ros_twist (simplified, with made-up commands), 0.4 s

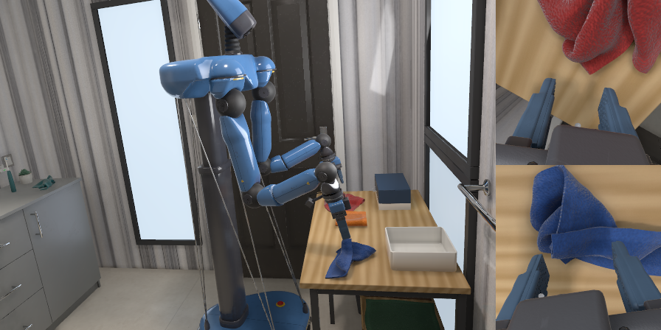R 482 -288 106, 23 5 -97, 23 -97 1, 66. L 382 317 88, 22 8 -97, -91 -34 -24, 46. Base. Camera 639 -1604 712, -34 91 -25, 94 32 -11

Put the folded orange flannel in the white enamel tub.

right_twist: {linear: {x: 0.005, y: 0.198, z: -0.015}, angular: {x: -0.02, y: 0.04, z: -0.16}}
right_gripper: {position: 0.066}
left_twist: {linear: {x: 0.000, y: 0.000, z: 0.000}, angular: {x: 0.00, y: 0.00, z: 0.00}}
left_gripper: {position: 0.046}
cmd_vel: {linear: {x: 0.000, y: 0.000}, angular: {z: 0.000}}
